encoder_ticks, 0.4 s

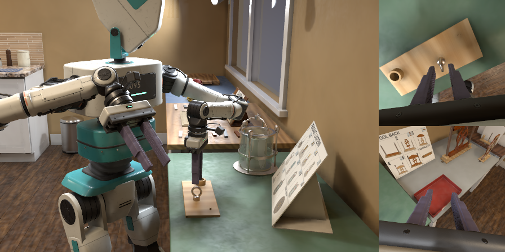R joints 92 65 -74 122 -124 79 61, 562 -292 342, 76 -5 -64, -7 -100 0, 42. L joints 60 41 -74 130 -109 101 110, 317 139 96, 0 0 -100, 44 -90 0, 30. Torso joints 396. Base. Camera 1220 -905 682, -65 71 -27, 74 67 1
3091,2791,1206,3441,642,2953,2744,42,2735,2518,1211,3530,804,3194,3298,30,396,0,0,2048

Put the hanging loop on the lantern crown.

3091,2791,1206,3441,642,2952,2744,42,2713,2518,1201,3520,777,3186,3342,30,396,0,0,2048
